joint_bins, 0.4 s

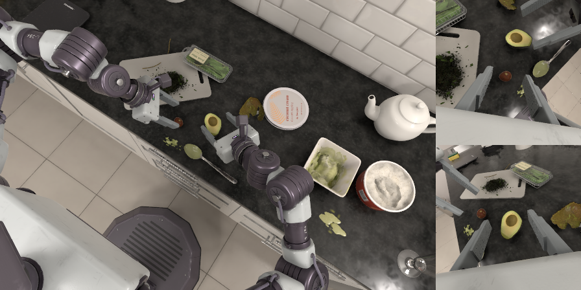R joints 43 38 -35 117 -63 -14 -107, 525 -27 63, 37 78 -51, 90 -43 0, 74. L joints 84 46 -74 131 -71 -14 -62, 476 83 69, 34 -47 -82, -81 -59 0, 60. Torso joints 706. Camera 234 -170 789, 31 13 -94, 55 -84 6

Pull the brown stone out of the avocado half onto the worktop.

148 151 141 150 114 153 164 182 179 143 122 140 128 172 150 148 128
